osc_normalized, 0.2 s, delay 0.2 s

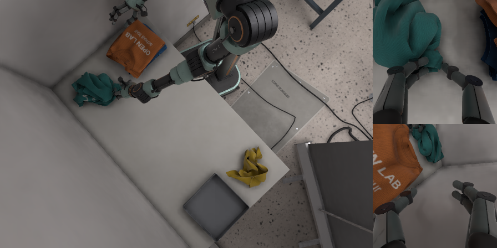R 409 -168 194, 85 19 -49, 50 1 87, 70, tips 0 -45 145, 12 43 146, -12 43 146. L 549 56 23, 45 -50 -74, -87 -43 -23, 25, tips 0 22 146, 12 -21 147, -12 -20 147. Base. Camera 378 482 1322, -5 -9 -99, -91 41 0

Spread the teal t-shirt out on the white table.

[0.000, 0.000, 0.000, 0.000, 0.000, 0.000, -0.12, 0.000, 0.000, 0.000, 0.000, 0.000, 0.000, 0.000, 0.000, 0.000, 0.002, -0.004, -0.003, 0.000, 0.000, 0.000, 0.60, 0.000, 0.000, 0.000, 0.000, 0.000, 0.000, 0.000, 0.000, 0.000, 0.000, 0.000, 0.000]
